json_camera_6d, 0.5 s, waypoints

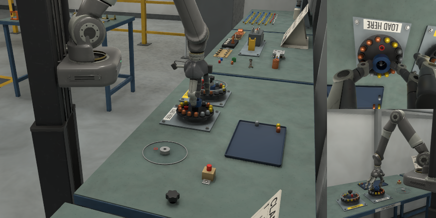R 134 -43 1505, 2 89 45, 31 -43 85, 42, tips 0 -34 175, 30 94 176, 0 32 177, -30 95 176. Base. Camera 666, 0 -91 -41
{"arm": {"position": [0.134, -0.043, 1.505], "rotation": [-0.950, -0.122, 0.287, 0.311, -0.430, 0.848], "gripper": 0.042, "thumb": [0.000, -0.034, 0.175], "index": [0.030, 0.094, 0.176], "middle": [0.000, 0.032, 0.177], "ring": [-0.030, 0.095, 0.176]}, "base": [0.000, 0.000, 0.000]}

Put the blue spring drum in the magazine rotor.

{"arm": {"position": [0.134, -0.028, 1.511], "rotation": [-0.948, -0.126, 0.292, 0.318, -0.433, 0.844], "gripper": 0.028, "thumb": [0.000, -0.017, 0.170], "index": [0.030, 0.094, 0.176], "middle": [0.000, 0.006, 0.168], "ring": [-0.030, 0.095, 0.176]}, "base": [0.000, 0.000, 0.000]}
